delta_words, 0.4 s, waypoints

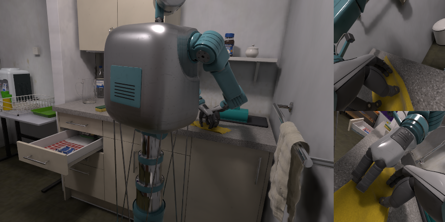R 313 394 1261, -4 100 0, -73 -3 68, 42, tips 15 18 125, 21 75 125, 4 75 125. L 264 393 1210, 4 100 0, -74 3 68, 42, tips 15 -18 125, 22 -75 125, 4 -75 125. Base. Camera 706, 1 25 97, 100 -5 0

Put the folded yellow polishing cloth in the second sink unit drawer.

R down 5 tipaway 1 open 1t500500500i500501500m500501501 L down 6 open 1t500500500i500500500m500499500 B500500500
